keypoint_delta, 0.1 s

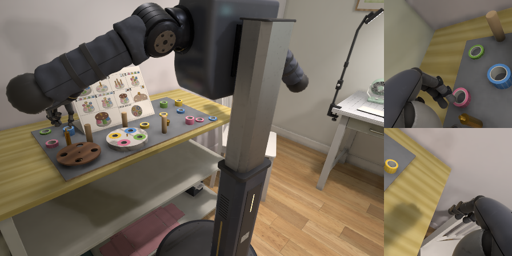R 267 290 1320, 0 100 0, -64 0 77, 96, tips 15 -12 123, 21 106 124, 4 106 125, -13 107 122, -28 104 102. L -499 434 857, 0 100 0, 100 0 -9, 31, tips 15 -24 125, 24 -70 126, 6 -70 125, -10 -40 66, -22 -39 60. Base. Camera 550, 2 45 89, 100 -4 0

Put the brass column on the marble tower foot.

L501513499494500501504500500t500496500i500502500m500501500r500499499l500500500 B500500500
